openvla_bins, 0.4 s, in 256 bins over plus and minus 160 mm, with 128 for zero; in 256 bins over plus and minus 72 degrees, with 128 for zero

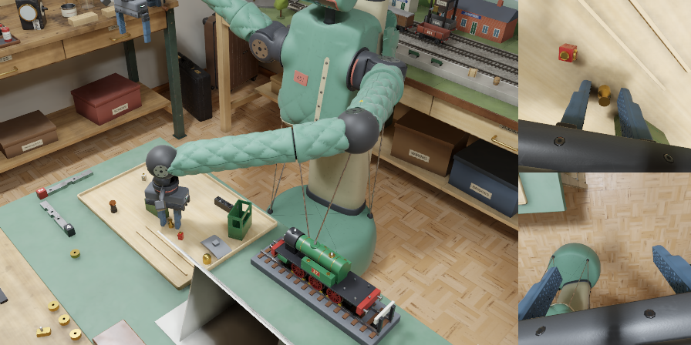R -412 -458 1811, 0 80 60, -79 -37 49, 110. L -247 140 1526, -1 80 60, -96 -16 21, 33. Base. Camera 1047, 1 -80 -60

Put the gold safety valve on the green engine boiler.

128 128 128 128 128 128 255 128 129 128 128 128 128 0 128 128 128
